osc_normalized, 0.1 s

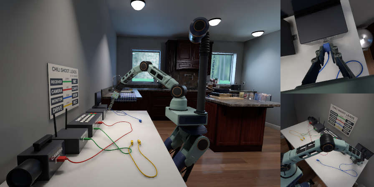R 599 -415 57, 41 -2 -91, -5 -100 0, 20. Base. Camera 474 1039 352, -13 -99 -10, -99 13 2

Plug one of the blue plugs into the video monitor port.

[0.013, 0.001, 0.002, 0.000, 0.000, 0.000, 0.83, 0.000, 0.000, 0.000]
